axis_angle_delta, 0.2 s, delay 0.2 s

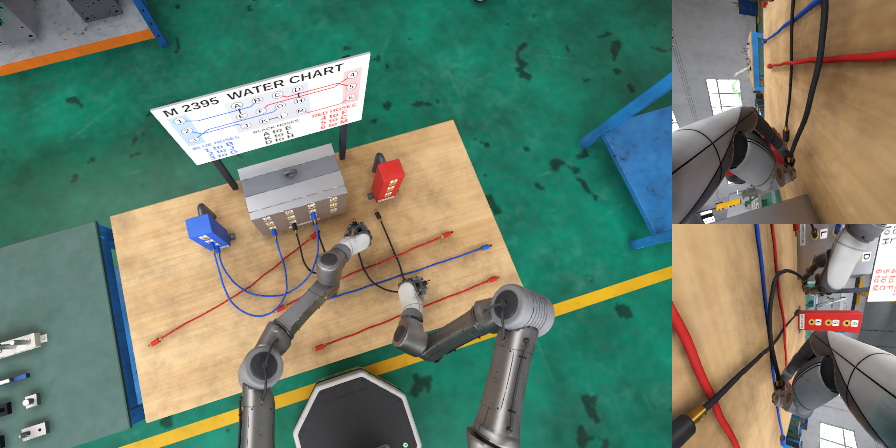R 538 -361 41, 15 -75 -65, 98 20 0, 2, tips 16 38 134, 17 64 136, 7 49 68, -11 47 60. L 791 -213 41, 76 -12 -64, 16 99 0, 2, tips 17 -38 134, 20 -64 136, 7 -48 68, -11 -47 60. Base. Camera 509 -47 1350, 23 -8 -97, -30 -95 1

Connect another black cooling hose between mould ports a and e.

right position: 0.4 0.6 0.6; rotation: 0.04 0.03 1.00 2.0; gripper: 0.0; thumb: 0.8 1.9 -0.7; index: 0.4 -2.4 -1.0; middle: 0.0 0.0 0.0; ring: 0.0 0.0 0.0
left position: -0.1 0.6 0.6; gripper: 0.0; thumb: 0.3 -2.0 -0.7; index: 0.1 2.2 -0.9; middle: 0.0 0.1 0.0; ring: 0.0 0.1 0.0
base: 0.0 0.0 0.0
